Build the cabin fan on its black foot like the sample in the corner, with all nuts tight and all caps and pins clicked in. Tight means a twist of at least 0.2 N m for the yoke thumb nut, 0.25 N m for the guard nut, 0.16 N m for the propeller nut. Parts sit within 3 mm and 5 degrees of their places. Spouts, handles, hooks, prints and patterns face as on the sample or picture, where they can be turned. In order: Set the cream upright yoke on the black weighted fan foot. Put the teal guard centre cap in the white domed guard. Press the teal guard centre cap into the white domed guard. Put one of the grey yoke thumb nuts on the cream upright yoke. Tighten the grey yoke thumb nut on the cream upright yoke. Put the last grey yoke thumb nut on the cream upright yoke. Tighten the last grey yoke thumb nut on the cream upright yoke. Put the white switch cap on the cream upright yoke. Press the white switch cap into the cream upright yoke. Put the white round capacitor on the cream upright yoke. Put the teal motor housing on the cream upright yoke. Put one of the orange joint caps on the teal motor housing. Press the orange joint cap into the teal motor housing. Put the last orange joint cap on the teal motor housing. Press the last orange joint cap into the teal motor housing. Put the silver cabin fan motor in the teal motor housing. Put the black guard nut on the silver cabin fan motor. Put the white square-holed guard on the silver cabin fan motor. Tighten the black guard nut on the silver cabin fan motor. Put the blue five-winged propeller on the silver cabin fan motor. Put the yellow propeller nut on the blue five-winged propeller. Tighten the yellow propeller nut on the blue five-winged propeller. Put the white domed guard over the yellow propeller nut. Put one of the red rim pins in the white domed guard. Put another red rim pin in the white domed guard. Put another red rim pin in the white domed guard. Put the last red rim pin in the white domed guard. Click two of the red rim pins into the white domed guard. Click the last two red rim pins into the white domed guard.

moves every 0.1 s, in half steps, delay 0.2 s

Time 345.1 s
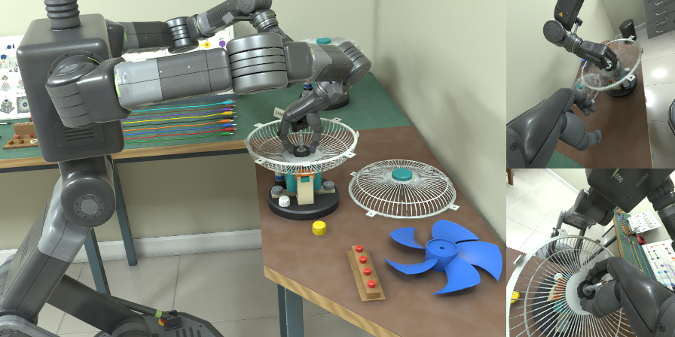C528 R519636527499600500407499537032t514523624i524570625m506570625r490542556l478542551e497567466 L511615585500600500441500580037t515479624i524428625m506427625r490460566l479461560e440595648

hold
hold
hold
hold
hold
hold
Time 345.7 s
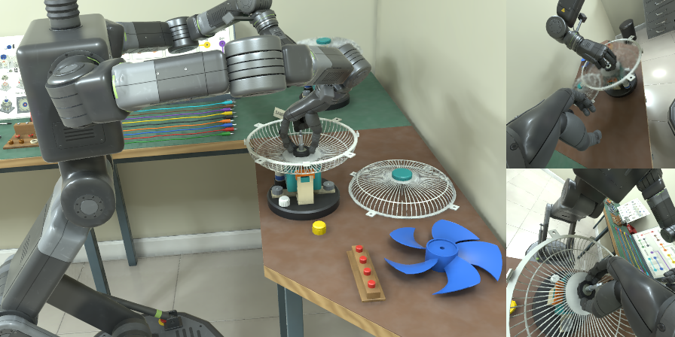C528 R520636527500600500408500540032t514523624i524570625m506570625r490542556l478542551e496567464 L511615585500600500441500580037t515479624i524428625m506427625r490460566l479461560e440595648

Rt502513497i499493499m500493498r500501500
R496496498500492500500t500503500i500498500m500498500r500501500
R496496498500454500500t500499500i500501500m500501500r500499500
R498496499500412500500t500499500i500501500m500501500r500499500
R498498499500390500500t500499500i500502500m500502500
R498500499498388499500t500498500i500502500m500502500
R498500499498388499500t500495500i500505500m500505500r500499502l500499501
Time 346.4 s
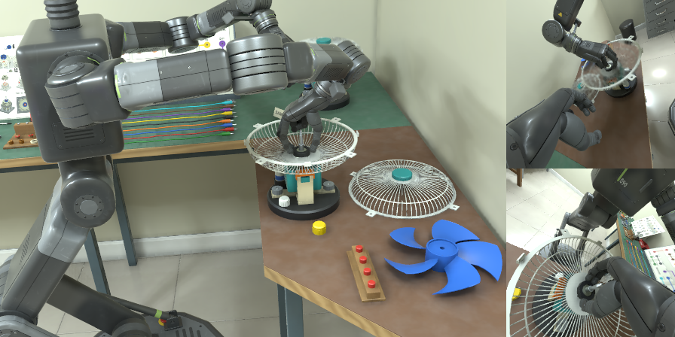C528 R520635527500600500400500499036t515521625i524572625m506572626r490542556l478542551e498568476 L511615585500600500441500580037t515479624i524428625m506427625r490460566l479461560e440595648

R496498498500388500500t500496500r500499506l501497503
R496498498500386500500t500498500i500502500m501503500l500499504
R496498498500384500500l500499503e491464518
R498498499498388499500r500500502l500501504
R498498499498388499500r500500502
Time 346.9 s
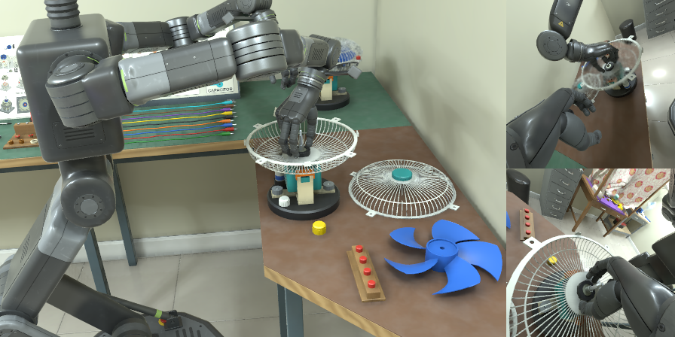C528 R519635527500600500450500414045t514516625i524577625m506577626r490541561l478540554e497563486 L511615585500600500441500580037t515479624i524428625m506427625r490460566l479461560e440595648

R499496497500386500500r500500502l501500502
R499498497502386501500r500500502
R499498497500386500500r500500502l500499501
R499498497500388500500r500500502
R499498497500388500500e489474422
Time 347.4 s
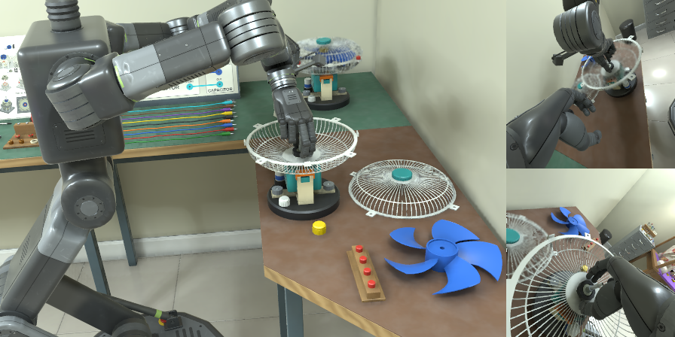C528 R520635527500600500548500412045t514516625i524577625m507577626r490540564l479540558e495554477 L511615585500600500441500580037t515479624i524428625m506427625r490460566l479461560e441596648

R499498497500388500500l501500501
R498498499502388501500
R496498498502386501500
R499498497503388499500e473528385
R499498497501390498500
